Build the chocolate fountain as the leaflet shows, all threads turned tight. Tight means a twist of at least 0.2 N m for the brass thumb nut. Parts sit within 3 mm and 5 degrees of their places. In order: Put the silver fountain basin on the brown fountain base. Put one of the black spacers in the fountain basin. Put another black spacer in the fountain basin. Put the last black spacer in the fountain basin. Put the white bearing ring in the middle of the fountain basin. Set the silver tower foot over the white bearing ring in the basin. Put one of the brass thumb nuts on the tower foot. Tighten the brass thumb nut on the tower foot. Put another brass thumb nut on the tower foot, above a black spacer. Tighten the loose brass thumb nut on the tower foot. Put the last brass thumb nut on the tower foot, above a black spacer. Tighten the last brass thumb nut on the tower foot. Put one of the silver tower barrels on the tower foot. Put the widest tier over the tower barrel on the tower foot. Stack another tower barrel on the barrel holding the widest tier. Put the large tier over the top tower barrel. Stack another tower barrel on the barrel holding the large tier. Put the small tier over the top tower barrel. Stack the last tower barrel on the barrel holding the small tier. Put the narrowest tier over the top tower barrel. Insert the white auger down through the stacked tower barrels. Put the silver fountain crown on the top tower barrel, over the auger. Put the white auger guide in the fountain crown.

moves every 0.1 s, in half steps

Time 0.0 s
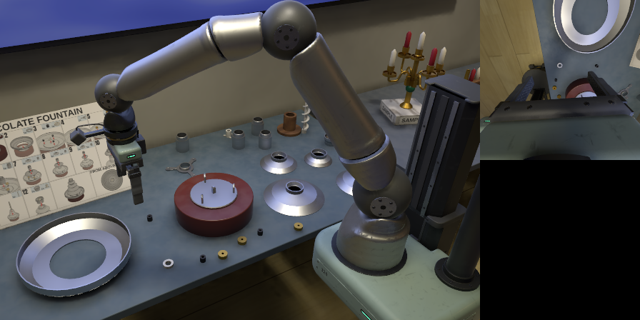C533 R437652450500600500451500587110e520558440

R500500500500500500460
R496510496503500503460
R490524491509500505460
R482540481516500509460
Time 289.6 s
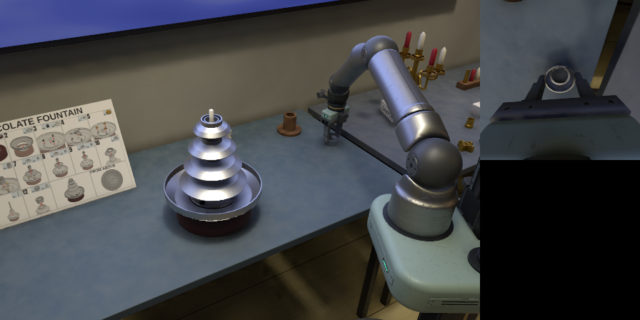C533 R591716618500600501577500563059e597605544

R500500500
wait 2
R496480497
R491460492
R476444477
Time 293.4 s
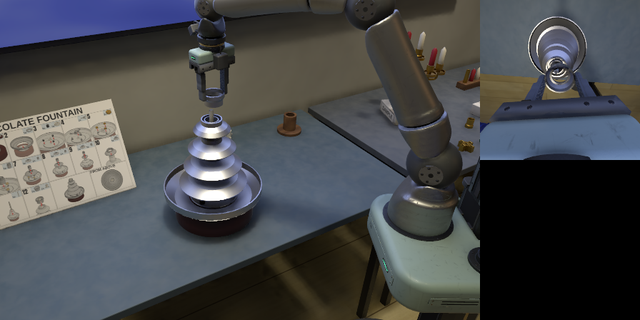C533 R483624514500600500577500563058e564556477

R493546495
R500526500
hold
hold
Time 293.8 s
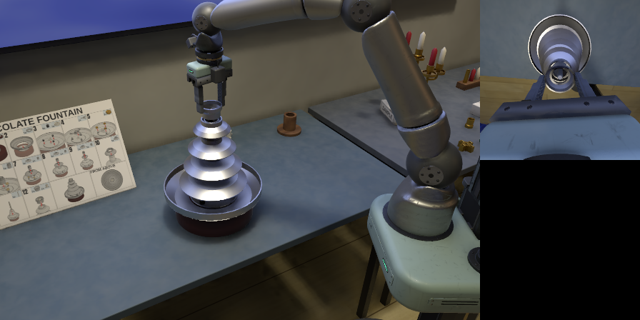C533 R481632512500600500577500563058e563557477

hold
hold
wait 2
R500508500
R500514500
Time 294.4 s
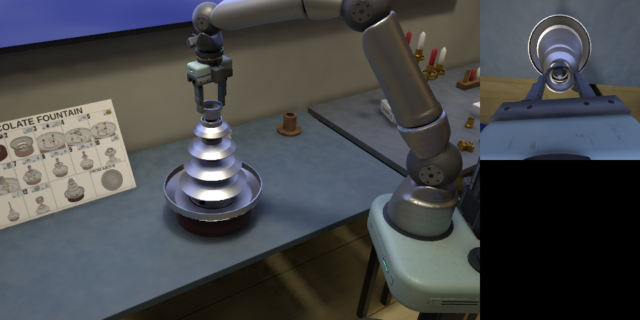C533 R481632512500600500577500563058e563557477

R500516500
R500512500
hold
hold
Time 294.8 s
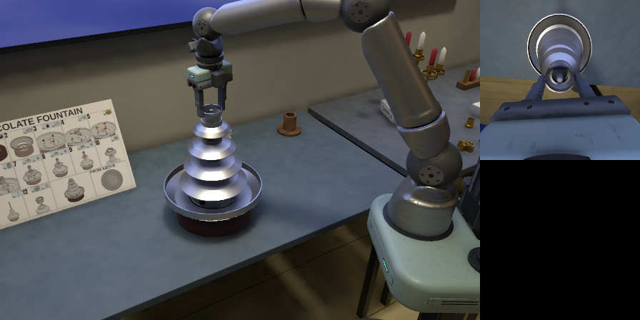C533 R481635512500600500577500563058e562557477

hold
R500504500
R500510500
R500512500
R500510500
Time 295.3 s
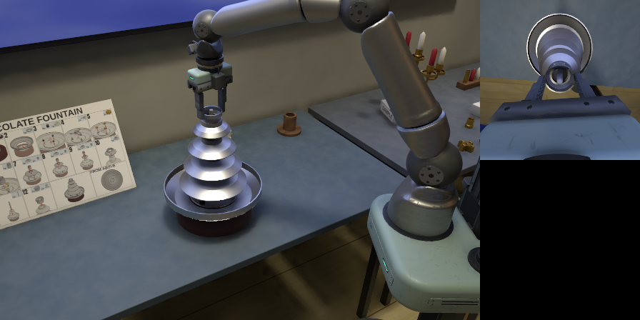C533 R481636512500600500577500563058e562557477

R500506500
hold
hold
R500500500500500500515
hold
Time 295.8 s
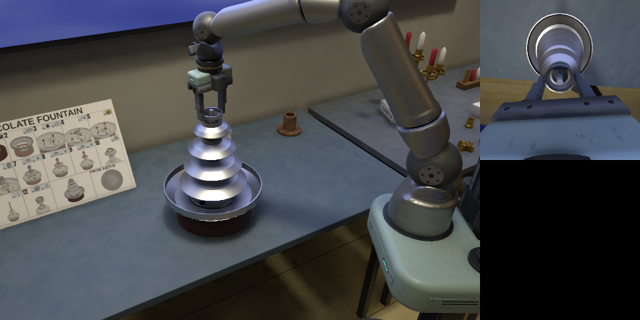C533 R481637512500600500577500563063e562557477

hold
hold
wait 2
R500480500
R501458504
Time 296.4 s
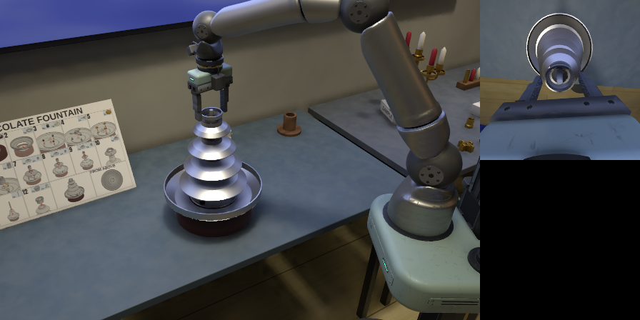C533 R481637512500600500577500563073e562557477

R503446527504500503500
R505448556507498505500
R506478583509498508500e509502528
R507514599511498508500e505508536
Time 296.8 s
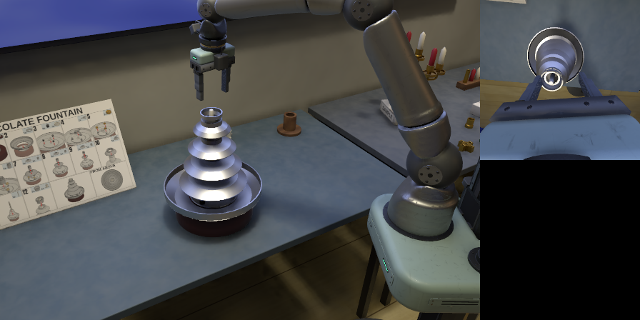C533 R482626523496600505577500564073e564557480

R507544599513498509500e500512533
R507560589512496511500
R507568587510496510500
R509568589511498508500
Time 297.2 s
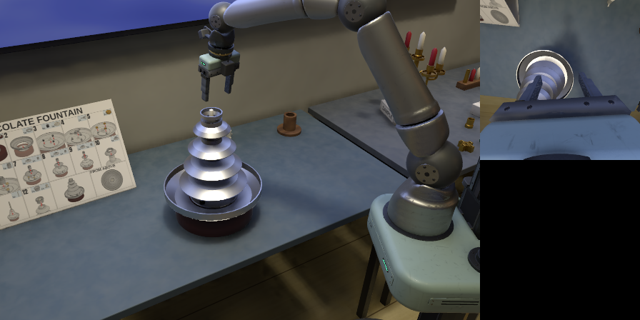C533 R483638544489599512575500566073e563560488

R507568587511498508500
R506570585510498510500
R505570587510498510500
R507568587511498508500
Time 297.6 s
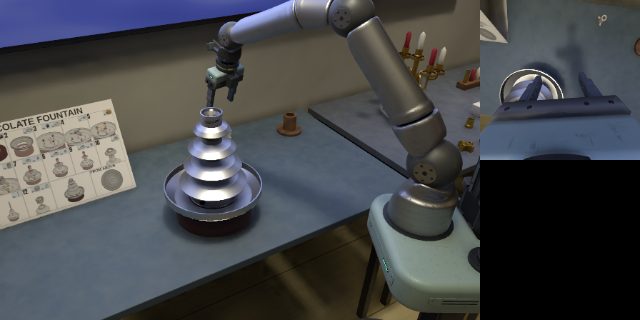C533 R485652561483597519574500567073e561567498

R508568585510498510500
R506568585510498510500
R506568585510498510500
R506568585510498510500
